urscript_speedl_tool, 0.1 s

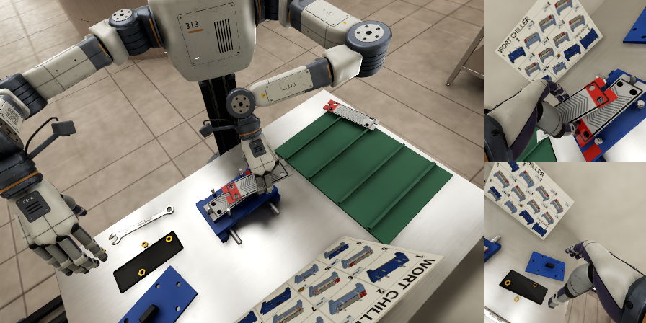R -345 452 168, 0 100 0, 60 0 -80, 96, tips 15 -12 123, 21 106 124, 4 106 125, -13 107 122, -28 104 102. L -22 617 368, -1 100 0, -41 0 91, 54, tips 15 -12 124, 23 -81 126, 6 -82 125, -10 -43 56, -22 -42 51. Base. Camera 745, -9 82 57, 99 10 0

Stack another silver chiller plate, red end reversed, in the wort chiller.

speedl(in_tool([0.000, 0.000, 0.000, 0.00, 0.00, 0.00]), a=5) # right
rq_move(0) # right
set_thumb([0.000, 0.000, 0.000]) # right
set_index([0.000, 0.000, 0.000]) # right
set_middle([0.000, 0.000, 0.000]) # right
set_ring([0.000, 0.000, 0.000]) # right
set_little([0.000, 0.000, 0.000]) # right
speedl(in_tool([0.158, 0.056, -0.003, -0.02, 0.01, -0.51]), a=5) # left
rq_move(151) # left
set_thumb([0.000, 0.000, 0.000]) # left
set_index([0.000, 0.000, 0.000]) # left
set_middle([0.000, 0.000, 0.000]) # left
set_ring([0.000, 0.000, 0.000]) # left
set_little([0.000, 0.000, 0.000]) # left
set_base([0.000, 0.000, 0.00])
